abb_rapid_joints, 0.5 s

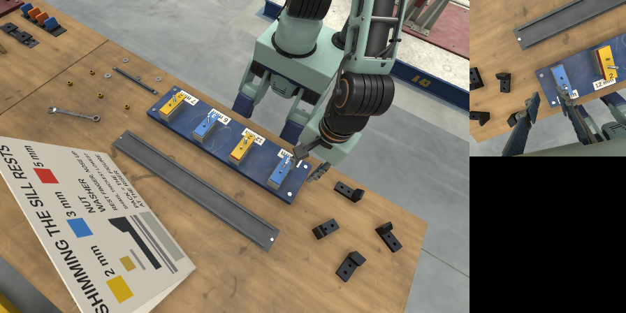R joints -27 22 5 112 -3 46 42, 404 230 120, 0 0 -100, -14 -99 0, 41. Torso joints 381. Base. Camera 752 194 689, -43 -20 -88, -55 83 8
MoveAbsJ [-27.2,21.8,5.2,112.2,-2.7,46.3,41.7], vmax, fine, tool0;
g_MoveTo 41.2;
Set_torso [380.9];
Set_base [0.0,0.0,0.0];

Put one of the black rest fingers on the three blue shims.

MoveAbsJ [-37.7,37.8,1.6,91.1,-1.0,51.2,66.0], vmax, fine, tool0;
